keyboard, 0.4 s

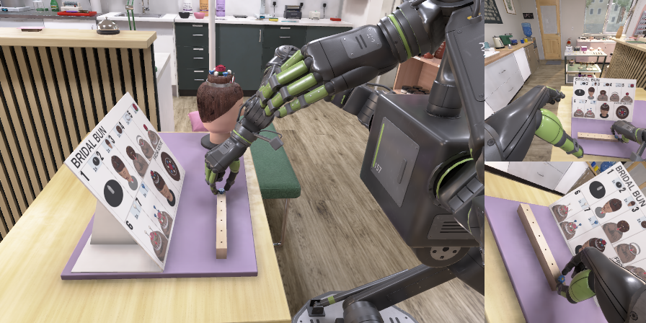R -39 484 749, -7 99 12, -83 0 -56, 9, tips 15 30 124, 16 64 125, 7 44 74, -10 40 66, -21 39 60. L 89 146 487, -33 80 51, 90 10 42, 96, tips 15 12 123, 21 -106 124, 4 -106 125, -13 -107 122, -28 -104 102. Base. Camera 1285, 2 47 88, 100 -3 0

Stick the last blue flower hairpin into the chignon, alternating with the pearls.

R> x6 thumb -1 2 0 index 0 -4 0
